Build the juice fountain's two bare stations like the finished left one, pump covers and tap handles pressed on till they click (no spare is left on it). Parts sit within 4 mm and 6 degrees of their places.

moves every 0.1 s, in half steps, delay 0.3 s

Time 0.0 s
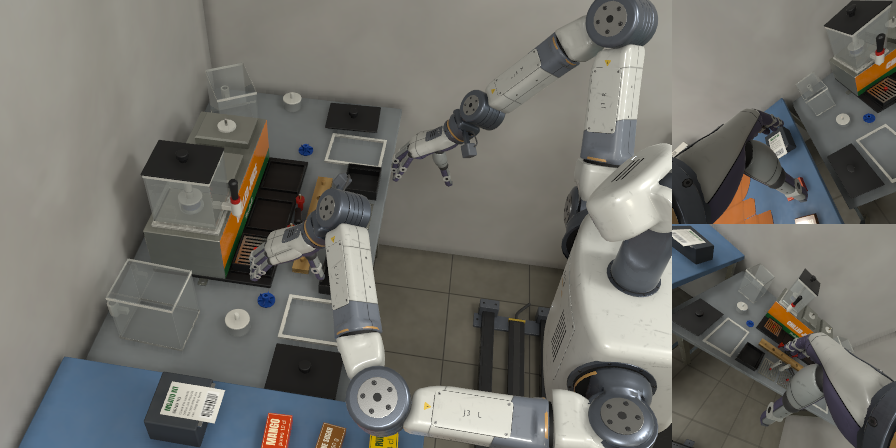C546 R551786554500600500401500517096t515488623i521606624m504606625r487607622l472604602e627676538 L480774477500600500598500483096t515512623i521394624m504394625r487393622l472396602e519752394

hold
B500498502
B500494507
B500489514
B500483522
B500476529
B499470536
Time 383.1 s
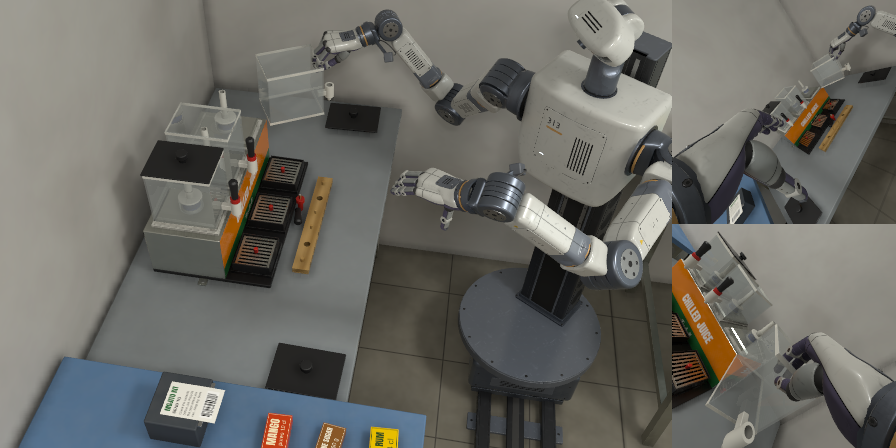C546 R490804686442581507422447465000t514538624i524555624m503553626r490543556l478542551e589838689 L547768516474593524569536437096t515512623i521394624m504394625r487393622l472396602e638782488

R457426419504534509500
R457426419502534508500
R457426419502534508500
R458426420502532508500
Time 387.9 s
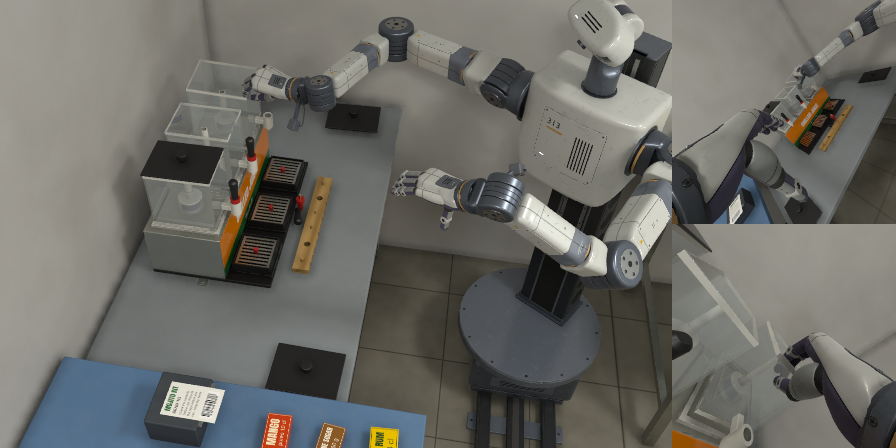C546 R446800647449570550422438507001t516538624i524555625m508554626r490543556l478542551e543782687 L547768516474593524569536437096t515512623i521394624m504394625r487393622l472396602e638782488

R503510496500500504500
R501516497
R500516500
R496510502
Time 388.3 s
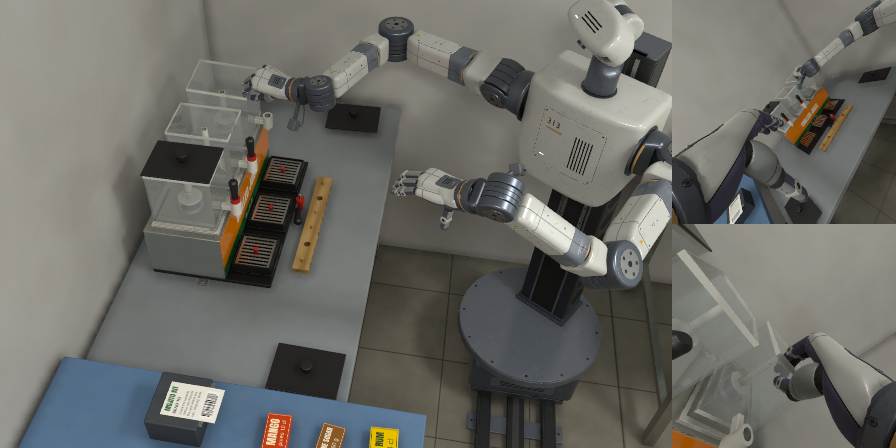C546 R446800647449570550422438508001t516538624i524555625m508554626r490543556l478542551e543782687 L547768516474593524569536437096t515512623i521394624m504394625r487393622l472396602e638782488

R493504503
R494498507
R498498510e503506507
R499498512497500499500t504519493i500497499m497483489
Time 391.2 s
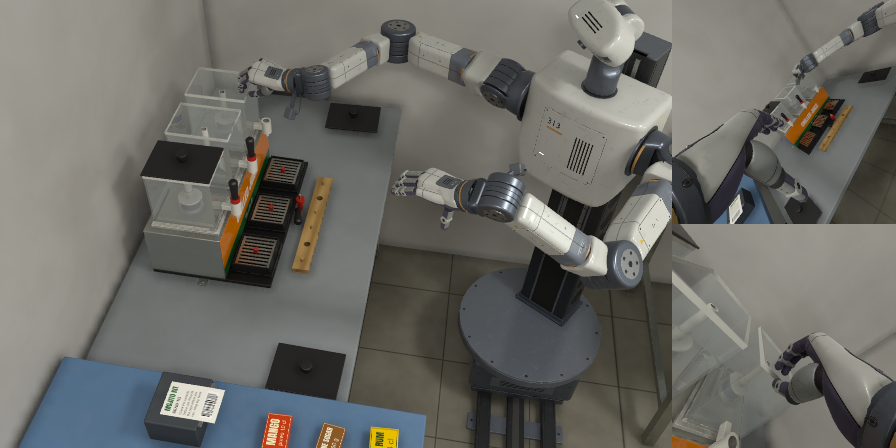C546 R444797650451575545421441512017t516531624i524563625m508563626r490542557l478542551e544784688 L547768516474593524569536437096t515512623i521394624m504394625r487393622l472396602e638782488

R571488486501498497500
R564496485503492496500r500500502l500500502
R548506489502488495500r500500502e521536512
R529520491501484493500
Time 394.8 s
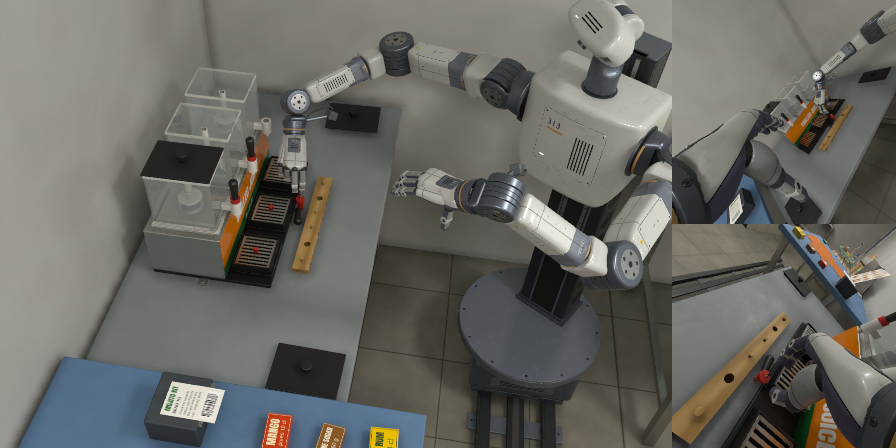C546 R477858625496600499502500400037t515520624i524572625m506573625r490540566l478539559e545794687 L547768516474593524569536437096t515512623i521394624m504394625r487393622l472396602e638782488

hold
hold
hold
hold
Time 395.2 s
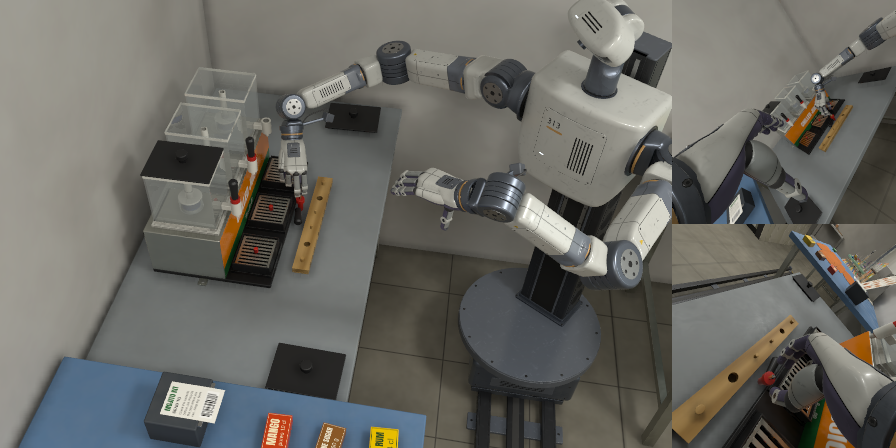C546 R477860624499600500509500400037t515520624i524572625m506573625r490540566l478539559e543799684 L547768516474593524569536437096t515512623i521394624m504394625r487393622l472396602e638782488

R502504499
R501520497500502500500
R501540497
R499552498
R499550498
R500536500
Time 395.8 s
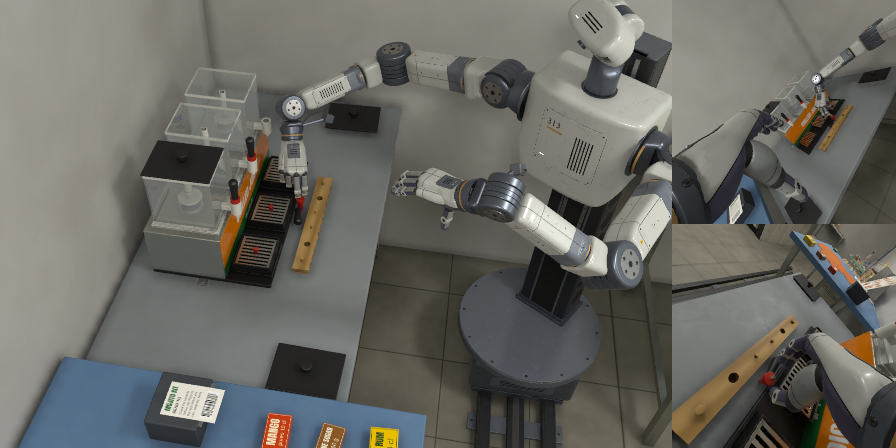C546 R477861624499600500509500400037t515520624i524572625m506573625r490540566l478539559e543800683 L547768516474593524569536437096t515512623i521394624m504394625r487393622l472396602e638782488

R500518500
hold
hold
hold
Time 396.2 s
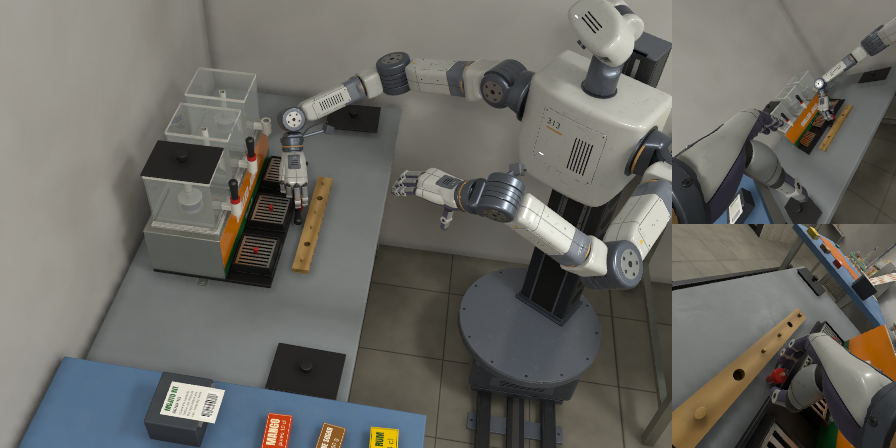C546 R477871623500600500508500400037t515520624i524572625m506573625r490540566l478539559e544806681 L547768516474593524569536437096t515512623i521394624m504394625r487393622l472396602e638782488

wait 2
Rt500504500i499496500m500495500
hold
Rt500504500m500495500
Rt500504500i500497500m500495500
Ri500497500m500495500
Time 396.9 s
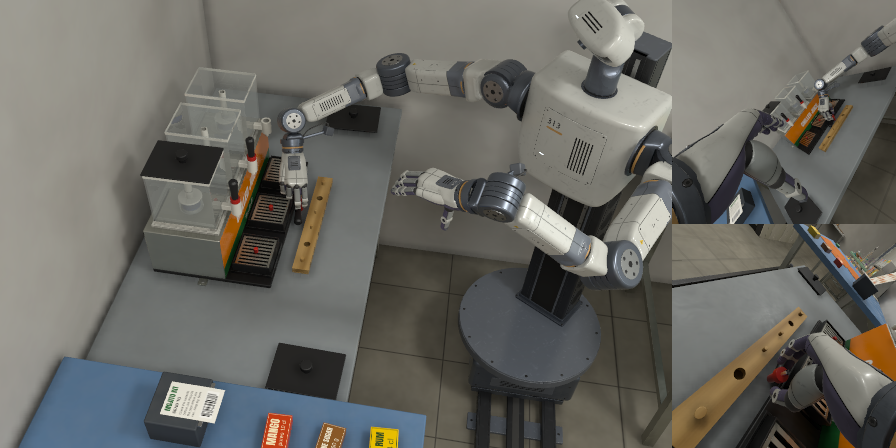C546 R477871624499600500508500400033t515522624i524571625m506571625r490540566l478539559e544806680 L547768516474593524569536437096t515512623i521394624m504394625r487393622l472396602e638782488

Rt500503500i500497500m500495500
Rt500504500i500497500m500495500
Ri500497500m500495500
Rt500499500i500497500m500499500
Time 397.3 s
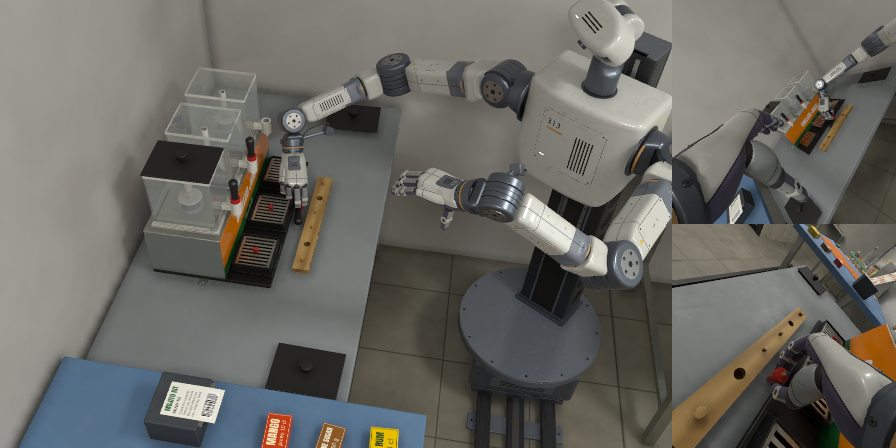C546 R477871624499600500508500400024t515526624i523567625m506564625r490540566l478539559e544806680 L547768516474593524569536437096t515512623i521394624m504394625r487393622l472396602e638782488

Ri500497500m500501499
Ri500496500
hold
Rt500502500i500501500
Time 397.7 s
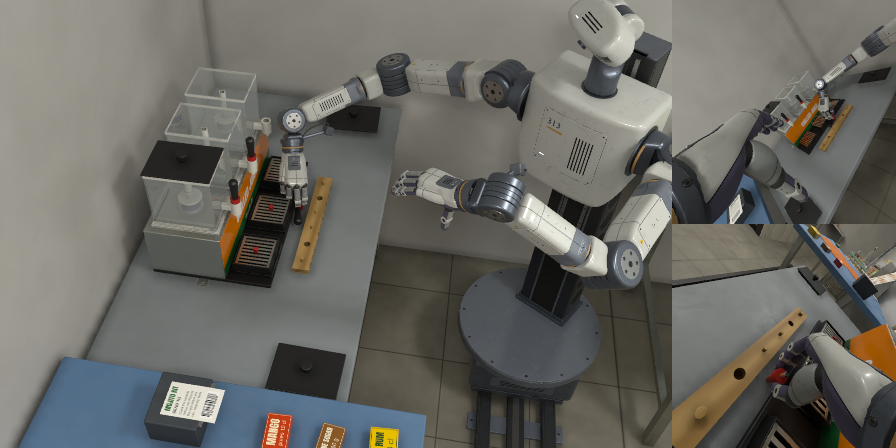C546 R477871624499600500508500400021t515527624i523563625m506562626r490540566l478539559e544806680 L547768516474593524569536437096t515512623i521394624m504394625r487393622l472396602e638782488

Rt500507499i500500499m500497500r500500499
Rt501508499r500500497l501500497
Rt501506499i500497500
R500492500t501506499i499496500m500497499r500500497
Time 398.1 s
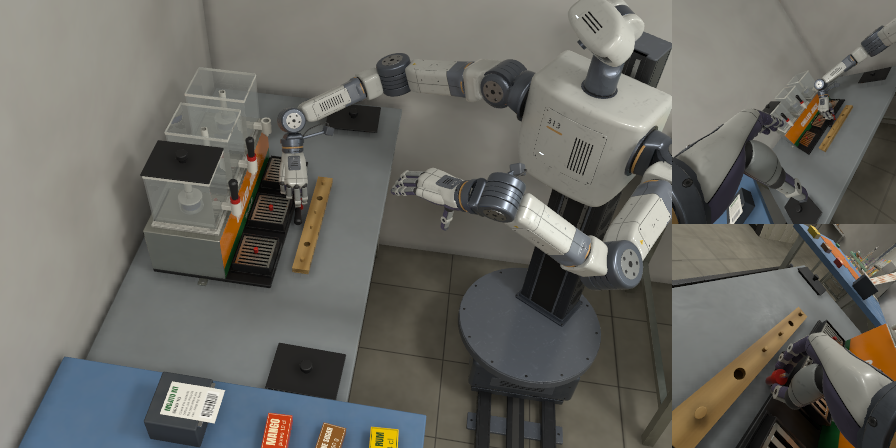C546 R477871624499600500508500400021t515526624i524562625m506563625r490540566l478539559e544806680 L547768516474593524569536437096t515512623i521394624m504394625r487393622l472396602e638782488

R500478500t500507498i499495499m500496498r500500497l500500498
R500468500t500508498m500495498r500500497l500500498
R499464498t500510498i499494498m500494498r500500497l501501498
R501474497r500500497l501501498
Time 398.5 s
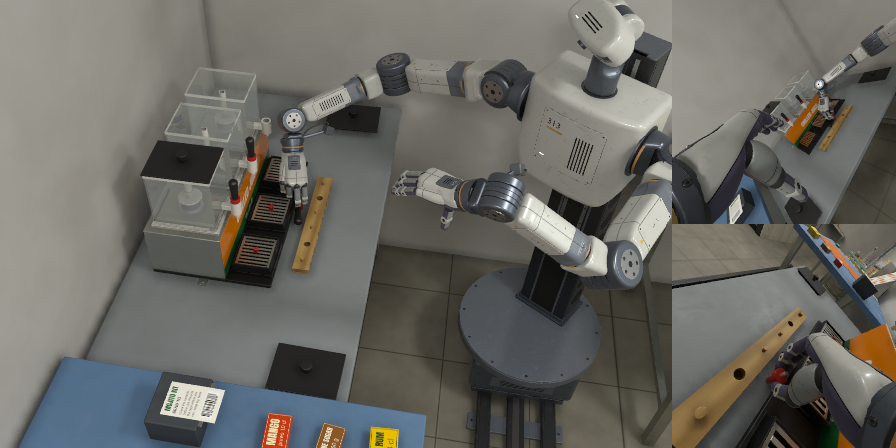C546 R477871624499600500508500400019t515528624i524562626m506562625r490540563l479539556e544806681 L547768516474593524569536437096t515512623i521394624m504394625r487393622l472396602e638782488

R500486500l500501498
Rt501511497m499495498r500501497l500500498
R500500500l500501498
hold
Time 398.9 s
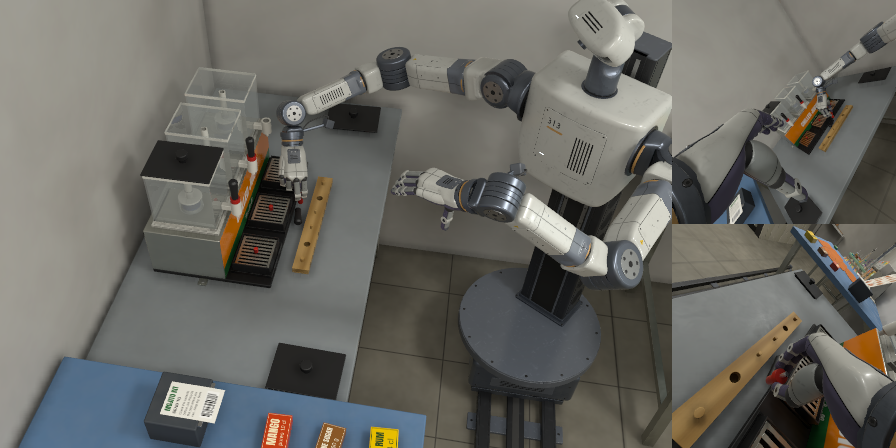C546 R477865623499600500508500400018t515528625i523561625m507561625r491540559l479540554e544803682 L547768516474593524569536437096t515512623i521394624m504394625r487393622l472396602e638782488

R502498499t501511497m500494498r499501499l500501499
R501484497i499494498
R502470495t501512497r499501499l500501499
R507470488502498499500r500502499
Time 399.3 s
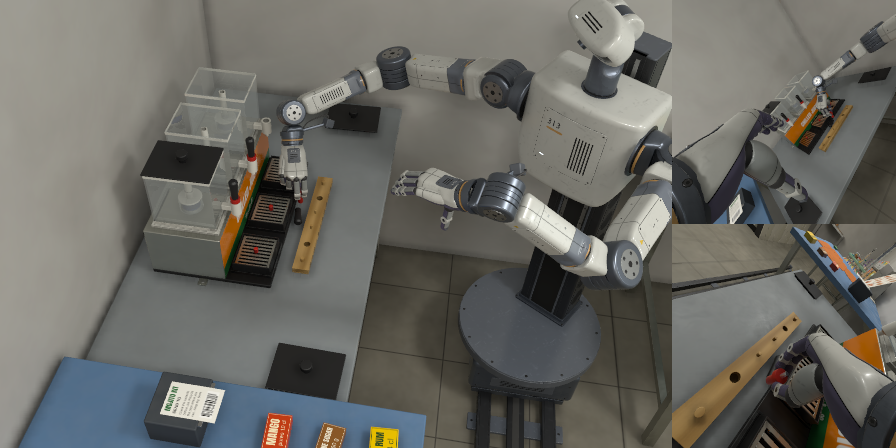C546 R477864624499600500508500400018t515528624i523561625m506561625r491541557l479541551e544802682 L547768516474593524569536437096t515512623i521394624m504394625r487393622l472396602e638782488

R515480480502496499500e497482504
R523494465499494498500e497494499
R533504449499492498500t501513496m500494497
R544510430499490498500
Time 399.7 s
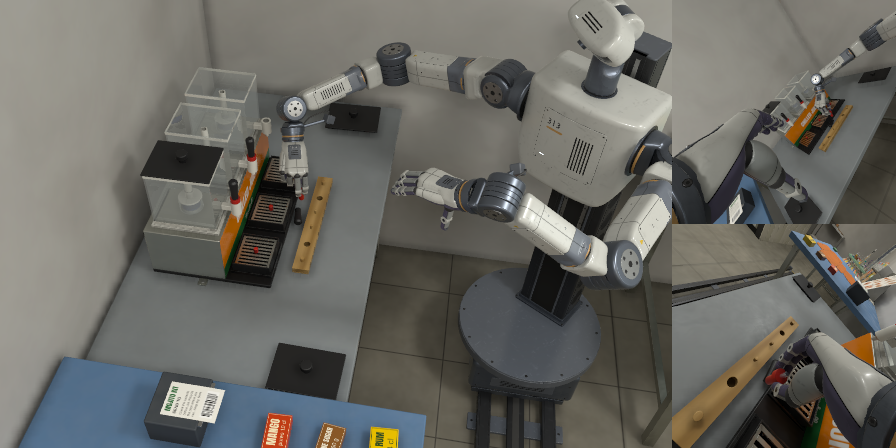C546 R478860622499600500509500400018t515528624i523561625m506561625r490543556l478542551e543800683 L547768516474593524569536437096t515512623i521394624m504394625r487393622l472396602e638782488

R552514418500488500500
R557516409500486500500
R557516409500486500500
R557516409500486500500
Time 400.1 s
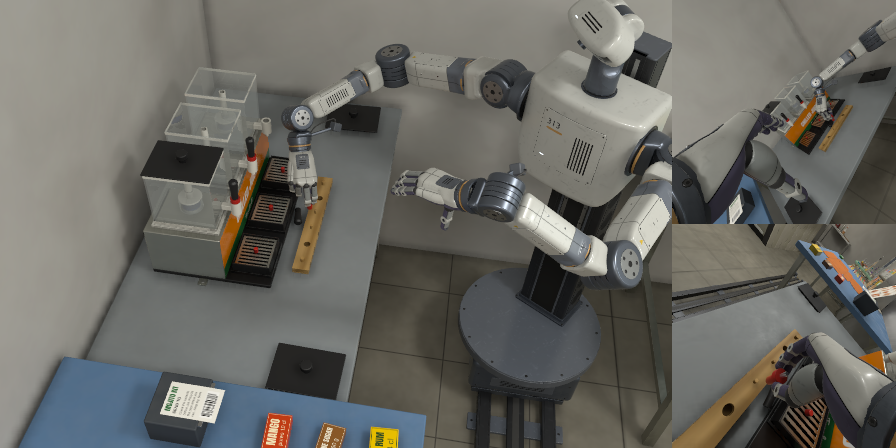C546 R485860611500600500515500401017t515529624i523561625m507561625r490543556l478542550e543800682 L547768516474593524569536437096t515512623i521394624m504394625r487393622l472396602e638782488

R556516412500486500500
R557516411499486498500
R556514414499488498500
R545512428500490500500
